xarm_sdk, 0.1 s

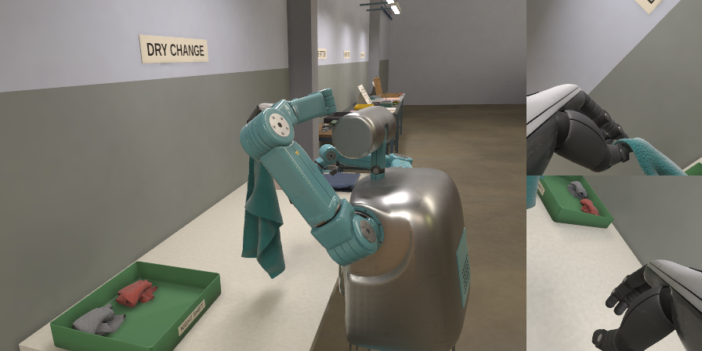R 476 -312 1003, 4 3 -100, 81 58 5, 32, tips 16 23 124, 21 70 125, 4 71 126. L 437 66 1341, 59 17 -79, -76 -20 -61, 0, tips 12 -35 125, 21 -49 125, 1 -50 126. Base. Camera -203 1063 1539, 51 -82 -26, -86 -51 -5
right.set_servo_cartesian([476.1, -311.6, 1002.7, 177.1, -0.3, 125.4])
right.set_gripper_position(287)
right.move_thumb(15.5, 23.1, 124.1)
right.move_index(20.9, 70.1, 125.3)
right.move_middle(3.8, 70.9, 125.8)
left.set_servo_cartesian([436.7, 66.4, 1340.8, -142.1, 0.5, -74.7])
left.set_gripper_position(0)
left.move_thumb(11.7, -34.9, 124.5)
left.move_index(20.9, -49.2, 125.3)
left.move_middle(1.5, -49.9, 126.0)
base.move(0.0, 0.0, 0.0)

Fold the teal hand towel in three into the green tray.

right.set_gripper_position(289)
right.move_thumb(15.4, 23.2, 124.1)
right.move_index(21.0, 70.8, 125.3)
right.move_middle(3.8, 70.8, 125.8)
left.set_servo_cartesian([436.7, 66.3, 1341.0, -142.1, 0.4, -74.7])
left.move_thumb(19.1, -66.9, 110.9)
left.move_index(18.8, -28.1, 114.6)
left.move_middle(4.9, -39.7, 119.8)
